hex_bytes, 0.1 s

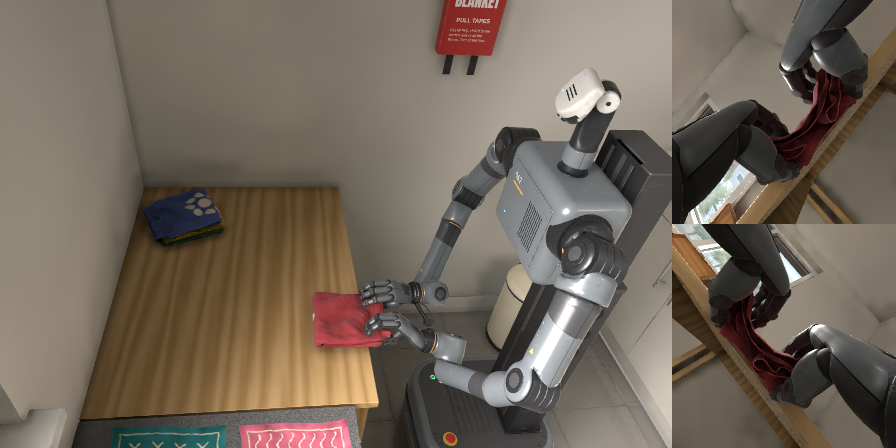R 178 1149 1003, -92 37 -9, -32 -88 -36, 32, tips 17 22 123, 26 70 125, 6 70 125, -14 68 121. L 187 1146 895, -92 37 -10, 39 88 -28, 33, tips 17 -18 124, 25 -67 125, 6 -69 125, -15 -69 121. Base. Camera 1156, 5 65 76, 100 -8 0

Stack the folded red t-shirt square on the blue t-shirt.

8038017F9800800800C2B80080F8007FE7EE8008007E78018027ED8007F77FF7FB800800800C078007E38007FE813800800813800802813800800800800
